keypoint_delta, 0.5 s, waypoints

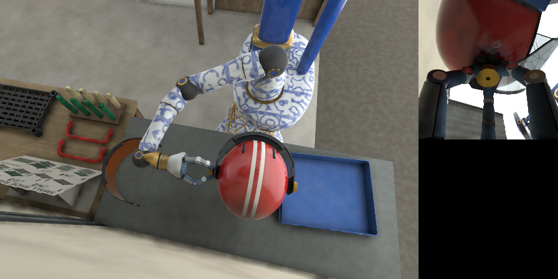R -33 806 201, 98 0 -19, 19 -22 96, 27, tips 0 -22 145, 20 10 145, -17 11 145. Base. Camera 1012, -4 93 37, 100 4 0

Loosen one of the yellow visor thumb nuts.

R500500500502494514497508487t500526485i470480477m530480477 B500500500
